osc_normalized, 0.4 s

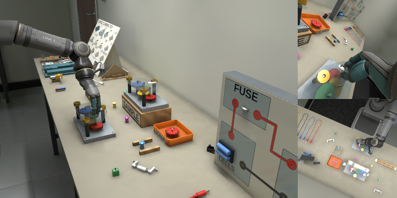R 510 3 891, 0 0 -100, 1 -100 0, 7, tips 12 27 104, 18 47 105, 3 48 105. Base. Camera 315 -887 1321, 38 84 -40, 91 -41 -1

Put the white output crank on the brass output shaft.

[0.000, 0.000, 0.000, 0.000, 0.000, 0.000, 0.73, -0.007, -0.072, 0.019, 0.004, 0.046, 0.015, -0.004, 0.028, 0.009, 0.000, 0.000, 0.000]
